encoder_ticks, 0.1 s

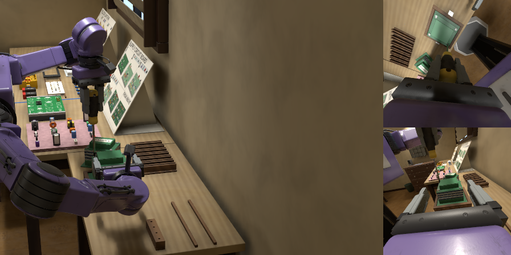R joints 82 77 68 122 22 -52 68, 379 -99 922, 2 100 0, 100 -2 0, 94. L joints 94 28 113 119 -19 -141 -105, 343 46 1033, 0 0 -100, -96 -29 0, 32. Torso joints 676. Base. Camera 119 -1618 1591, 28 90 -35, 96 -29 2
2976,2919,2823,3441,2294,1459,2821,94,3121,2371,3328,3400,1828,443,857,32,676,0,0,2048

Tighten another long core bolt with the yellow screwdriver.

2976,2919,2823,3441,2294,1458,2822,94,3124,2371,3330,3398,1832,442,852,0,676,0,0,2048
